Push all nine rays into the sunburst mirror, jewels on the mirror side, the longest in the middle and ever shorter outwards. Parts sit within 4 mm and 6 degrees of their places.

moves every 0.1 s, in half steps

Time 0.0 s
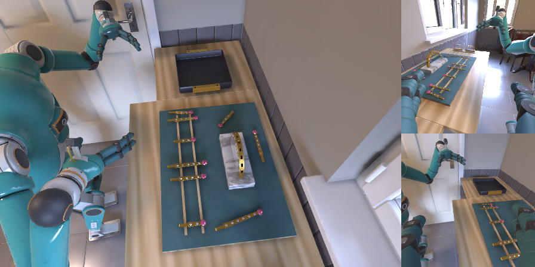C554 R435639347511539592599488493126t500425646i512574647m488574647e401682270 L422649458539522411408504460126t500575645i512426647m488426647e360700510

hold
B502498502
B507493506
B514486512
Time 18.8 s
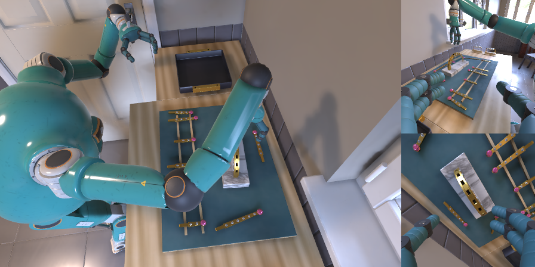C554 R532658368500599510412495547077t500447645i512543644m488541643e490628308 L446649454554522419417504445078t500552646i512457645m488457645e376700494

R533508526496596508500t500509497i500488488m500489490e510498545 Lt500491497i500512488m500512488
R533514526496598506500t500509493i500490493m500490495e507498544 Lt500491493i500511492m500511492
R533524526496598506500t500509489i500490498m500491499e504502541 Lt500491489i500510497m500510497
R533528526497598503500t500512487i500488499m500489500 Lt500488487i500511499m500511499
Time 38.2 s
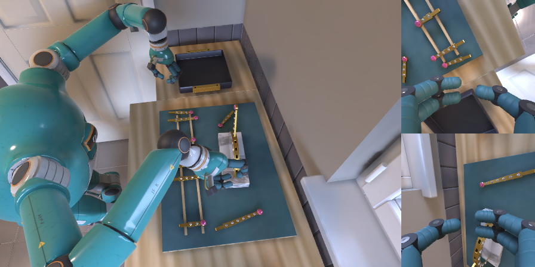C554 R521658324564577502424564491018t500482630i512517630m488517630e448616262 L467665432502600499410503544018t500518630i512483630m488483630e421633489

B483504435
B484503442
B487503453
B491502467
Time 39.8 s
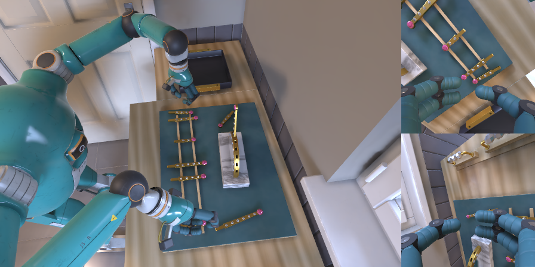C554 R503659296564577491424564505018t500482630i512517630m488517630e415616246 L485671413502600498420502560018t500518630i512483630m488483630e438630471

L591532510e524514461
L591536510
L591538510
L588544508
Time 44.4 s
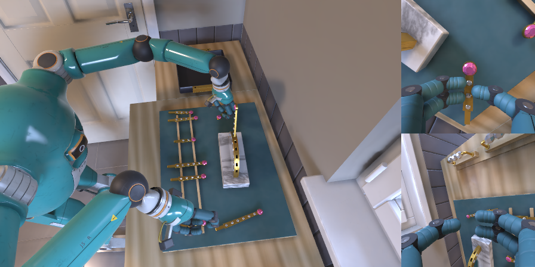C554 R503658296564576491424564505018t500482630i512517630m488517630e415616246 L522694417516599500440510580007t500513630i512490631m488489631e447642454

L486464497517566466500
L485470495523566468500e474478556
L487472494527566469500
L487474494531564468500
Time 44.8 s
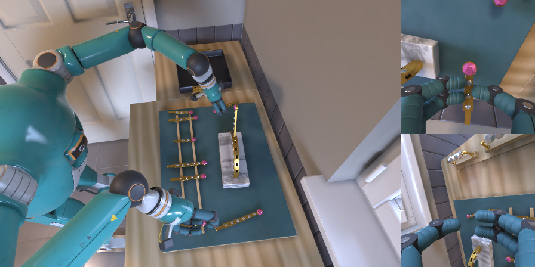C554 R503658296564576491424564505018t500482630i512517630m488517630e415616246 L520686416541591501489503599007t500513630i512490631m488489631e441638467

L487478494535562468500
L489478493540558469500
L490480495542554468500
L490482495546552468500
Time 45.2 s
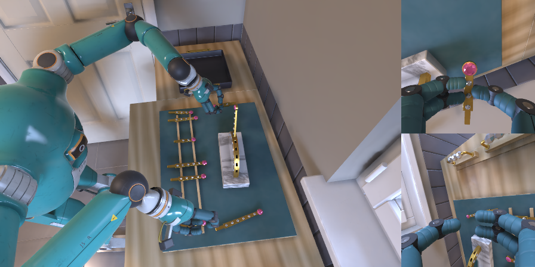C554 R503659296564577491424564505018t500482630i512517630m488517630e415616246 L518681415563577503531471591007t500513630i512490631m488489631e437635474

L491482493550550469500e486482516
L493484492554546468500e489480510
L494486494557542469500e492486507
L495484493559540470500
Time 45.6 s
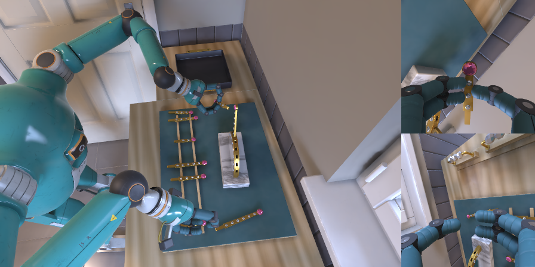C554 R503658296564576491424564505018t500482630i512517630m488517630e415615246 L516677414582557505546430555007t500513630i512490631m488489631e434632476

L497490492561536469500
L501488491563530469500
L503490490566526470500
L507492489568522469500
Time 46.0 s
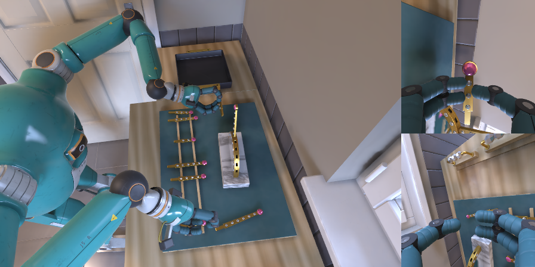C554 R503659296564577491424564505018t500482630i512517630m488517630e415615246 L517674412594534506534406503007t500513630i512490631m488489631e435631475

L511494490569518468500
L519496487566514472500
L525500487561508474500e525498457
L531504487548504479500
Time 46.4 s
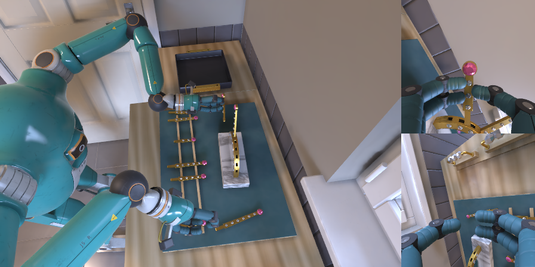C554 R503658296564576491424564505018t500482630i512517630m488517630e415616246 L521673409599510506512412453007t500513630i512490631m488489631e440631467

L535506485531502487500
L528506488517502494500
L511504496506500498500
hold
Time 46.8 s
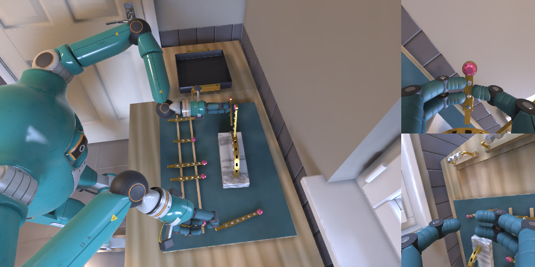C554 R503658296564576491424564505018t500482630i512517630m488517630e415616246 L526673407600502506505420440007t500513630i512490631m488489631e443633462

hold
hold
L502504493499500503500
L503506486497498503500
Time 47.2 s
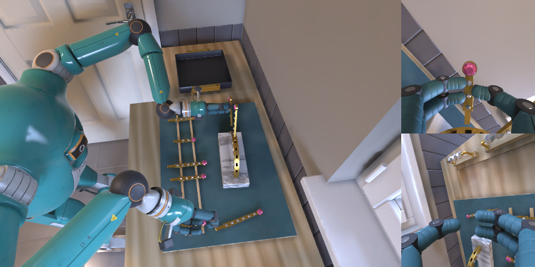C554 R503658296564576491424564505018t500482630i512517630m488517630e415616246 L526674406600503507507420440007t500513630i512490631m488489631e443633462

L504508482499498503500
L501510480
L501510485
L500508489
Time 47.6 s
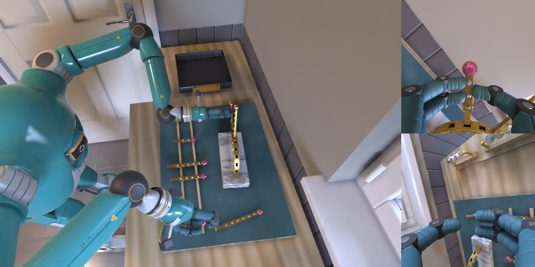C554 R503659296564577491424564505018t500482630i512517630m488517630e415616246 L527676402600504507508420441007t500513630i512490631m488489631e445634458

L501508491
L501506491
L500504494
hold
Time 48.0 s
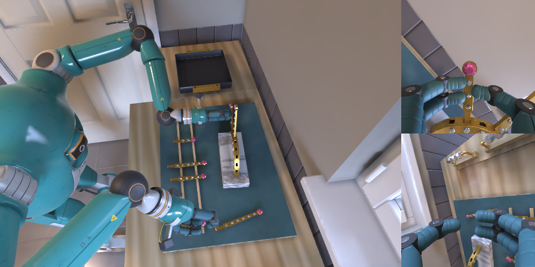C554 R503658296564576491424564505018t500482630i512517630m488517630e415616246 L527677401600504507508420441007t500513630i512490631m488489631e446636456

hold
hold
L501504496
L500508489
L501512485
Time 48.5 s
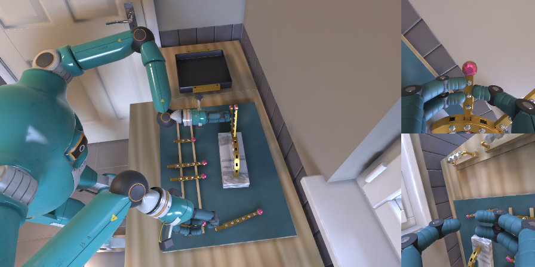C554 R503658296564576491424564505018t500482630i512517630m488517630e415616246 L527678399600504507508420441007t500513630i512490631m488489631e446636455

L500512483
L501510485
L501506491t500494497i500505497m500505497
Lt500498499i500502499m500502499
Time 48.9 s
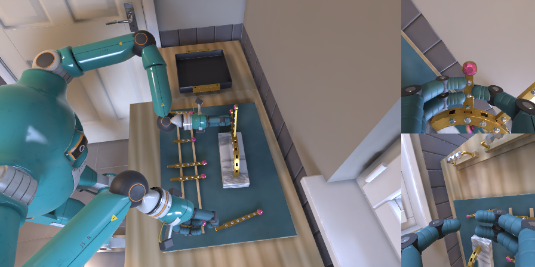C554 R503658296564576491424564505018t500482630i512517630m488517630e415616246 L527680397600504507508420441007t500513630i512490631m488489631e447638453

Lt500501500i500499500m500499500
Lt500502500i500497500m500498500
Lt500504500i500496500m500496500
Lt500505500i500494500m500494500
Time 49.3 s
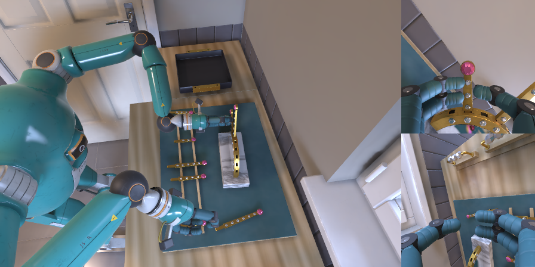C554 R503658296564576491424564505018t500482630i512517630m488517630e415616246 L527680396600504507508420441012t500516630i512487631m488486631e447638452

Lt500503500m500496500
hold
hold
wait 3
R500502500515518499500t500497499i500503500m500503500 L489500498
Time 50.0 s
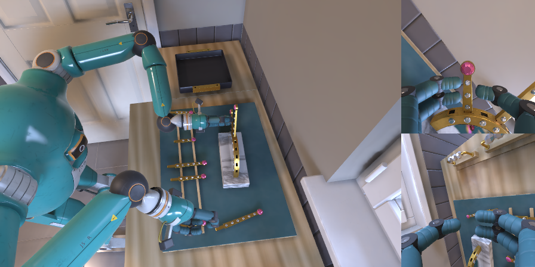C554 R503658296564576491424564505018t500482630i512517630m488517630e415616246 L527680396600504507508420441018t500518630i512483631m488483631e447638452

R499502503530538500500 L472498499498500501500
R499504504542552500500 L452486509494500506500
R499504504551564499500 L439472520486498514500
R498506507557572499500 L442460534469494520500e471460560
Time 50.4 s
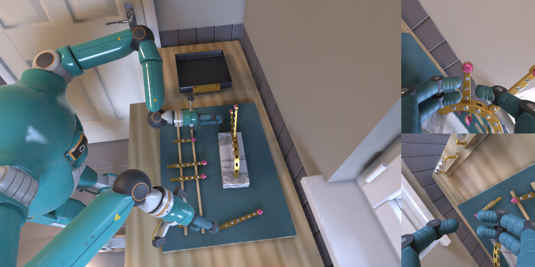C554 R503659296561579491435556551024t500479629i512520631m488520630e417616247 L517677398599510507512417445018t500518630i512483631m488483631e445635458

R498508507558578500500 L451458547451492524500e459460570
R498508507558580500500 L465458549435488521500
R498510507556582501500 L472462546428482520500
R498512505556582501500 L480468544423476517500
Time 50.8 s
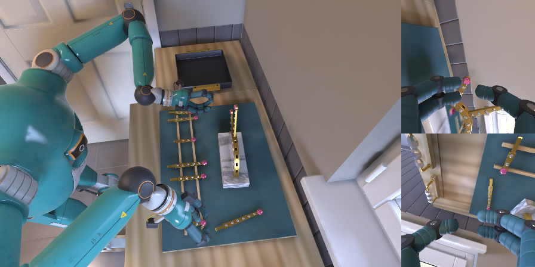C554 R502662298555583491481522596024t500479629i512520631m488520630e419615248 L508669409595529507530405489018t500518630i512483631m488483631e436629474

R498510507553582500500e507494508 L485468540422472513500
R498512507551584501500e510492511 L486474537421468512500
R499510509550586503500e512496509 L488474536421466510500
R497512510548586504500e514498510 L491476533421462510500
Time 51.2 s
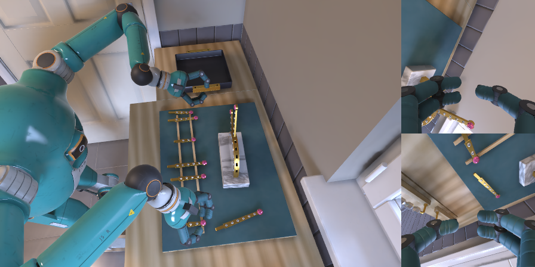C554 R502664300549587492543484589024t500479629i512520631m488520630e421614250 L505662417590542507533421552018t500518630i512483631m488483631e428630484

R497516510546586503500e514498510 L491478529422460509500
R499516509544588503500e514498510 L493478528422458507500
R497516510544588505500e514500510 L493480528422456507500
R497516510540588505500e515498512 L495482527424452506500
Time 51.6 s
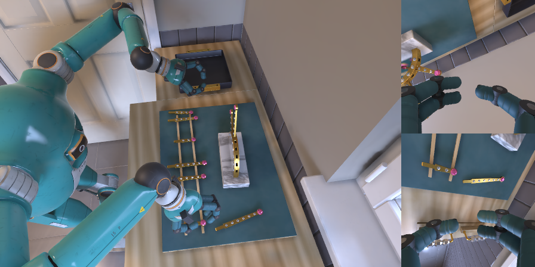C554 R501668302541591493587464533024t500479629i512520631m488520630e425614252 L503658424585552506512469594018t500518630i512483631m488483631e423631488

R498518511538588505500e516496514 L494482524425450506500
R496520512537590508500e518498515 L494484524425450506500
R496522512533590509500e518500515 L496486523425448506500
R497524514529590511500e521500518 L496484523427446505500
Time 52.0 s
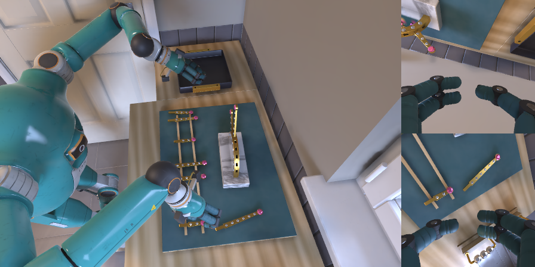C554 R500672304531595494587469462024t500479629i512520631m488520630e428614256 L501654429580560506474525593018t500518630i512483631m488483631e421633491

R497528516526590512500e525500521 L495486521429444504500
R496534518523588515500e528502524 L497484520429442504500
R494542519519584518500e530508525 L497488520429440504500
R494552519514570521500e534510528 L498488518431440504500e499500503
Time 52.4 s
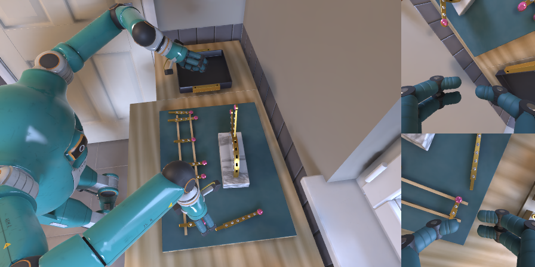C554 R499679308518598495552486416024t500479629i512520631m488520630e435614261 L500652433575565506443560556018t500518630i512483631m488483631e420634492

R496556518508554523500 L497486516433438503500
R498554511504532518500 L495486517433438503500
R498546507502514510500 L497490516434436505500
R499526503501504504500 L497490514436434504500
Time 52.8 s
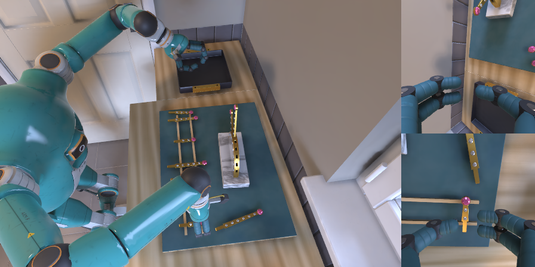C554 R497692311501600497520497402024t500479629i512520631m488520630e441618266 L499649437570571506431569480018t500518630i512483631m488483631e421635492

R500508500501500502500 L498490511437434504500
R500500500 L498492511444438503500
L500494511452444503500e505500496
L501496508460456502500e500498500
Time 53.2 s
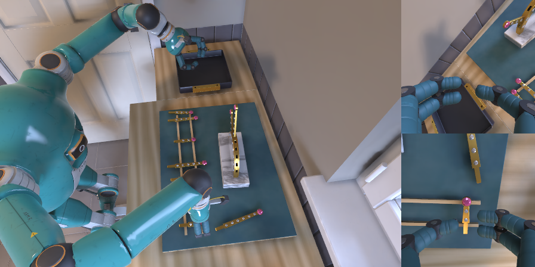C554 R497693311500600497520497402024t500479629i512520631m488520630e441619266 L499647440565576506452547425018t500518630i512483631m488483631e422636491

L498496505470468500500
L499498503485482501500
hold
hold
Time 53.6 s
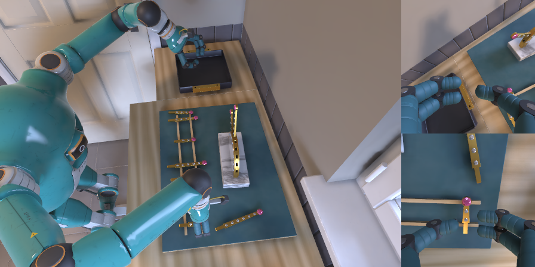C554 R497693311500600497520497402024t500479629i512520631m488520630e441619266 L499647441564577505465535413018t500518630i512483631m488483631e422637491

L500500500
R500502500
R500514500
R503530501
R503542501
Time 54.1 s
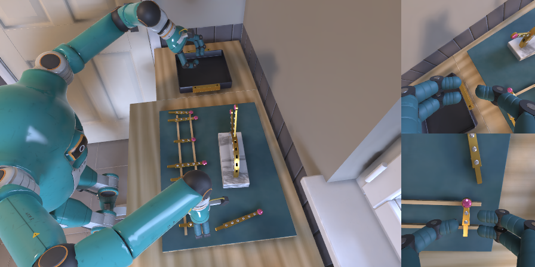C554 R497696311500600497520497402024t500479629i512520631m488520630e442620266 L499647441564577505465536413018t500518630i512483631m488483631e422636491

R503544501 L500500500
R503538501e509508507
R502528499
R500520500
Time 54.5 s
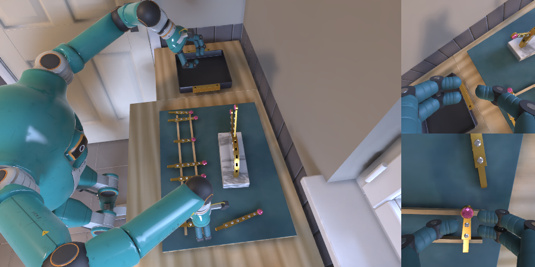C554 R498704312500600497520497402024t500479629i512520631m488520630e444622267 L499646441564577505465536414018t500518630i512483631m488483631e422636491

R498516501
R500508500
hold
hold
Rt500505500i500496500m500496500
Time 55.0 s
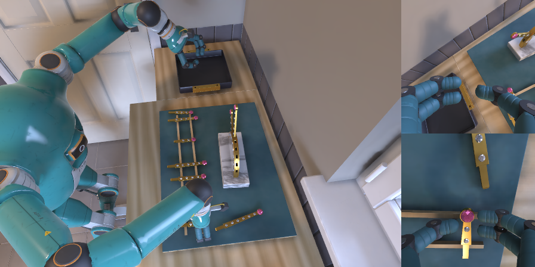C554 R498706312500600497520497402024t500479629i512520631m488520630e444623267 L499647441564577505465536414018t500518630i512483631m488483631e422636491

Rt500506500i500495500m500495500
Ri500495500
Rt500503500i500495500m500495500
Rt500502500i500495500m500495500
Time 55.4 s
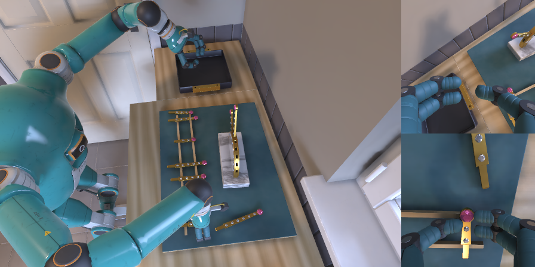C554 R498706312500600497520497402013t500484629i512515631m488515630e444623267 L499647441564577505465536414018t500518630i512483631m488483631e422636491

Rt500498500i500500499m500495500
Ri500501499m500495500
Rt500498500m500495500
Rm500495500
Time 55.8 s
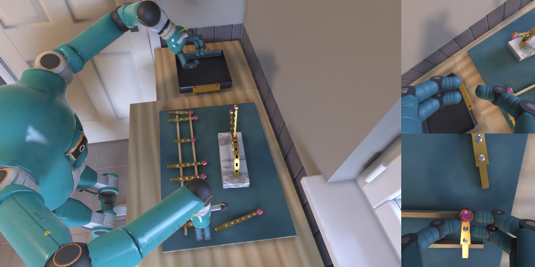C554 R498706312500600497520497402012t500482629i512515630m488509631e444623267 L499647441564577505465536414018t500518630i512483631m488483631e422636491

Rt500501500m500500499
Rt500505498i500498499m500499498
Ri500497499m500499499
hold
